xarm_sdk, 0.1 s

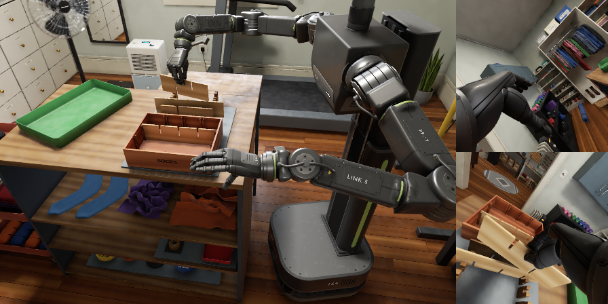R 584 -192 752, -3 13 -99, 50 86 10, 0, tips 13 34 104, 19 44 105, 5 44 105, -9 35 47, -18 35 43. L 515 382 817, 76 -11 -64, -64 9 -76, 81, tips 13 10 103, 18 -89 104, 3 -90 105, -11 -90 102, -24 -88 86. Base. Camera 523 908 1320, -7 -76 -64, -99 11 -2
right.set_servo_cartesian([583.8, -191.6, 751.8, 174.3, -5.1, 150.1])
right.set_gripper_position(0)
right.move_thumb(13.4, 33.5, 103.6)
right.move_index(19.2, 44.3, 105.3)
right.move_middle(5.2, 43.9, 105.0)
right.move_ring(-8.6, 35.1, 47.0)
right.move_little(-18.3, 35.0, 43.1)
left.set_servo_cartesian([514.5, 381.5, 816.5, -130.1, 0.2, -98.2])
left.set_gripper_position(850)
left.move_thumb(12.6, 10.3, 103.3)
left.move_index(17.7, -89.0, 104.3)
left.move_middle(3.3, -89.5, 105.2)
left.move_ring(-10.5, -90.1, 102.1)
left.move_little(-23.6, -87.9, 85.7)
base.move(0.0, 0.0, 0.0)

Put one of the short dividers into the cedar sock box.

right.set_servo_cartesian([599.4, -166.5, 752.2, 173.6, -5.0, 138.2])
right.move_thumb(17.0, 61.7, 88.5)
right.move_index(16.1, 28.8, 97.9)
right.move_middle(4.0, 29.7, 96.3)
right.move_ring(-8.8, 34.5, 47.4)
right.move_little(-17.8, 34.3, 43.8)
left.set_servo_cartesian([514.4, 381.5, 816.6, -130.1, 0.2, -98.2])
left.move_middle(3.3, -89.5, 105.3)
base.move(0.0, 0.1, 0.0)
